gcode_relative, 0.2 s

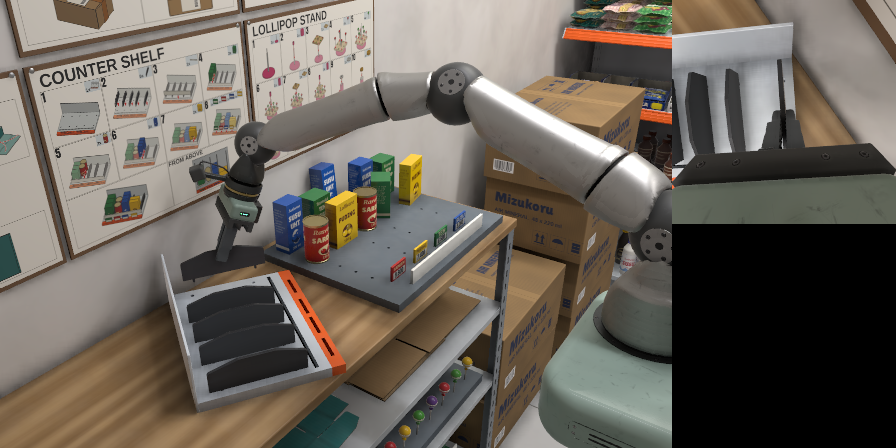R 754 200 98, 20 33 -92, 85 -52 0, 5. Base. Camera -77 885 688, 56 -69 -45, -79 -61 -3

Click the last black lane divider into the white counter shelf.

G91 G1 X2.9 Y5.1 Z-16.8 A0.0 B0.0 C0.0 S0.0
